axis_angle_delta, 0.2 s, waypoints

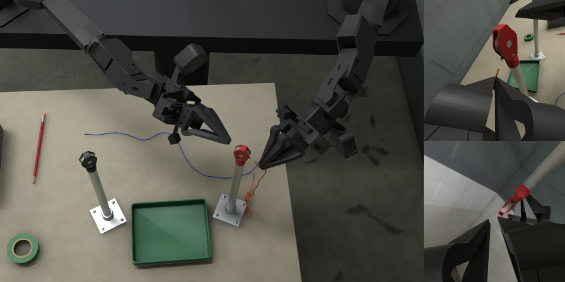R 591 82 313, 60 79 12, -41 43 -80, 12. L 617 159 262, 59 -65 -47, -76 -24 -61, 2. Camera 1031 22 1178, -45 4 -89, 1 100 4

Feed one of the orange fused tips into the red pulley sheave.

left position: 0.0 0.0 0.0; rotation: 0.85 -0.52 0.05 0.1; gripper: 0.1
